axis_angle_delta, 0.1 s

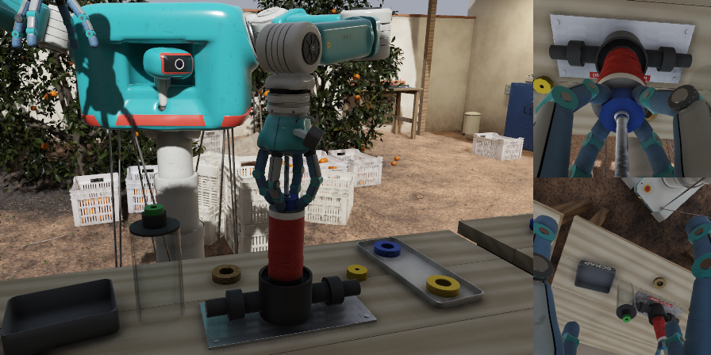R 352 -114 427, -1 0 -100, 0 100 0, 126, tips 0 -73 123, 72 0 123, 0 72 123, -72 0 123. L 548 315 193, -1 -1 -100, 92 -39 -1, 29, tips 0 21 123, 22 0 122, 0 -21 123, -21 0 123. Base. Camera 1150 318 386, -97 -5 -26, -5 100 0

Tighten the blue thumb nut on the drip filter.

right position: 0.0 0.0 0.0
left position: 0.0 0.0 0.2; rotation: 0.00 0.10 1.00 0.5; gripper: 1.4; thumb: 0.0 -1.7 -0.9; index: -2.4 0.0 -1.5; middle: 0.0 2.5 -1.5; ring: 2.5 0.0 -1.5
base: 0.0 0.0 0.0
